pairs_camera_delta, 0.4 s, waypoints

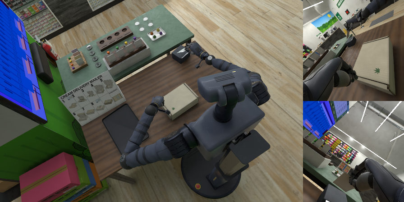R 277 -405 1459, -41 -23 88, -53 -73 -44, 0, tips 15 41 123, 21 52 125, 4 51 125, -12 48 120, -27 49 109. L 77 28 1327, 23 31 92, -22 94 -26, 0, tips 13 -61 116, 20 -46 122, 4 -45 122, -12 -51 122, -28 -53 109. Base. Camera 2111, -19 -47 -86

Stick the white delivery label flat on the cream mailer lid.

R: position x=-12 y=+101 z=-58 rotation rx=-0.9 ry=+1.9 rz=+2.3 thumb thumb_x=+1 thumb_y=+10 thumb_z=-4 index index_x=-1 index_y=-6 index_z=-3 middle middle_x=+0 middle_y=-4 middle_z=-2 ring ring_x=+0 ring_y=-1 ring_z=+0 little little_x=+0 little_y=+0 little_z=+0 | L: position x=+0 y=+1 z=+0 thumb thumb_x=+6 thumb_y=-10 thumb_z=-6 index index_x=+0 index_y=+9 index_z=-5 middle middle_x=+1 middle_y=+2 middle_z=-2 ring ring_x=+0 ring_y=+0 ring_z=+0 little little_x=+0 little_y=+0 little_z=+0 | base forward=+0 left=+0 turn_left=+0.0
